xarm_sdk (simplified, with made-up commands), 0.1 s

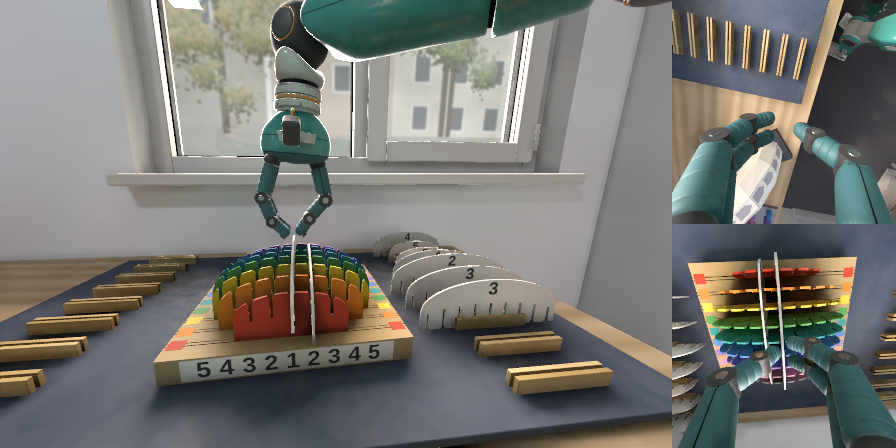R 501 147 148, -2 7 -100, -34 94 8, 6, tips 0 -12 145, 12 11 146, -12 11 146. L 244 477 259, 5 2 -100, -90 -44 -6, 20, tips 0 19 145, 12 -18 147, -12 -18 147. Base. Head 12 12. Camera 189 19 219, 96 20 -21, 21 -98 0
right.set_servo_cartesian([501.1, 147.1, 147.7, 175.7, 0.4, -160.1])
right.set_gripper_position(40)
right.move_thumb(0.0, -12.1, 145.2)
right.move_index(11.5, 10.7, 146.3)
right.move_middle(-11.5, 11.2, 146.4)
left.set_servo_cartesian([243.6, 476.6, 258.7, -176.7, -0.2, -63.8])
left.set_gripper_position(135)
left.move_thumb(0.0, 19.2, 145.3)
left.move_index(11.5, -17.9, 146.6)
left.move_middle(-11.5, -17.9, 146.9)
base.move(0.0, 0.0, 0.0)
head.move(11.8, 11.9)

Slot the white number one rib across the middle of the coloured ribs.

right.set_servo_cartesian([504.2, 154.7, 150.6, 174.3, 0.0, -160.1])
right.set_gripper_position(39)
right.move_index(11.5, 10.3, 146.3)
right.move_middle(-11.5, 10.7, 146.3)
left.set_servo_cartesian([243.5, 476.7, 258.8, -176.7, -0.2, -63.8])
left.move_thumb(0.0, 19.3, 145.2)
left.move_index(11.5, -18.0, 146.5)
left.move_middle(-11.5, -18.1, 146.8)
